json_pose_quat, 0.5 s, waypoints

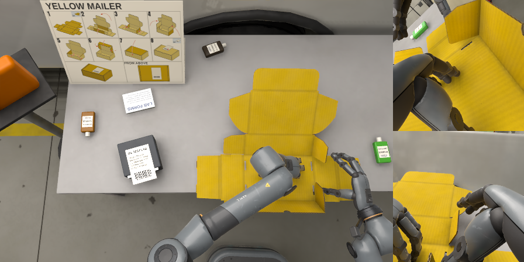R 544 -135 88, 47 55 -69, 88 -21 43, 96, tips 18 -12 122, 29 106 123, 6 107 125, -18 107 121. L 545 8 23, 1 7 -100, -10 99 7, 96, tips 17 13 122, 29 -106 123, 6 -107 125, -18 -107 121. Base. Camera 423 293 1014, 25 0 -97, 4 -100 1
{"right": {"position": [0.544, -0.135, 0.088], "rotation": [0.043, -0.671, -0.628, -0.391], "gripper": 0.096, "thumb": [0.018, -0.012, 0.122], "index": [0.029, 0.106, 0.123], "middle": [0.006, 0.107, 0.125], "ring": [-0.018, 0.107, 0.121]}, "left": {"position": [0.545, 0.008, 0.023], "rotation": [0.005, -0.050, 0.998, 0.036], "gripper": 0.096, "thumb": [0.017, 0.013, 0.122], "index": [0.029, -0.106, 0.123], "middle": [0.006, -0.107, 0.125], "ring": [-0.018, -0.107, 0.121]}, "base": [0.000, 0.000, 0.000]}

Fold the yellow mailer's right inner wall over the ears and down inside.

{"right": {"position": [0.536, -0.176, 0.091], "rotation": [0.005, -0.680, -0.601, -0.420], "thumb": [0.017, -0.013, 0.122], "index": [0.029, 0.106, 0.124]}, "left": {"position": [0.543, 0.012, 0.014], "rotation": [-0.003, -0.049, 0.997, 0.054], "middle": [0.006, -0.103, 0.126]}}
